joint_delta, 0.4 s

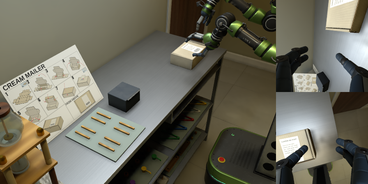R joints -6 -1 121 28 -94 111, 496 -149 171, 24 -15 -96, -21 -97 10, 70, tips 0 -45 145, 12 43 147, -12 42 147. L joints -11 -26 136 -2 -92 7, 435 172 182, 85 -5 -53, -53 3 -85, 69, tips 0 44 146, 12 -43 146, -12 -42 146. Torso joints 740. Base. Camera -14 1488 891, 41 -69 -59, -86 -51 0

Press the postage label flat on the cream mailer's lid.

R523482541492480465499t500499500i500500500m500501500 L500500500500500500501t500500500i500500500m500500500 B500500500
